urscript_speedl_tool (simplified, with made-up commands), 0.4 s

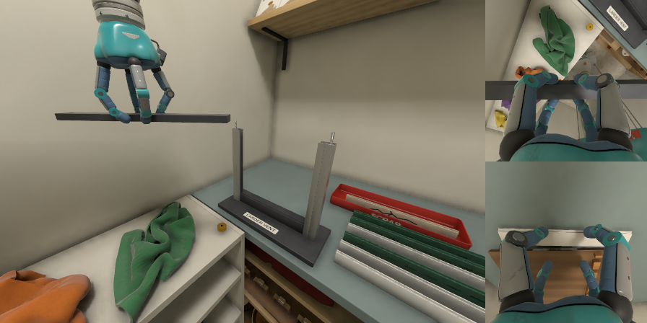R 672 306 65, 1 100 1, 18 -2 98, 71, tips 0 -43 123, 42 0 123, 0 42 123, -42 0 123. L -177 27 297, 1 100 1, 79 -1 61, 37, tips 0 25 122, 25 0 122, 0 -25 122, -24 0 122. Base. Head -12 21. Camera 364, 0 36 93, 100 0 0

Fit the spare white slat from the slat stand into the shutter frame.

right: speedl(in_tool([-0.004, -0.002, 0.029, 0.00, 0.00, 0.06]), a=5)
right: rq_move(110)
right: set_thumb([0.000, 0.000, 0.000])
right: set_index([0.000, 0.000, 0.000])
right: set_middle([0.000, 0.000, 0.000])
right: set_ring([0.000, 0.000, 0.000])
left: speedl(in_tool([0.000, 0.000, 0.000, 0.00, 0.00, 0.00]), a=5)
left: rq_move(211)
left: set_thumb([0.000, 0.000, 0.000])
left: set_index([0.000, 0.000, 0.000])
left: set_middle([0.000, 0.000, 0.000])
left: set_ring([0.000, 0.000, 0.000])
set_base([0.000, 0.000, 0.000])
set_head([0.00, 0.00])
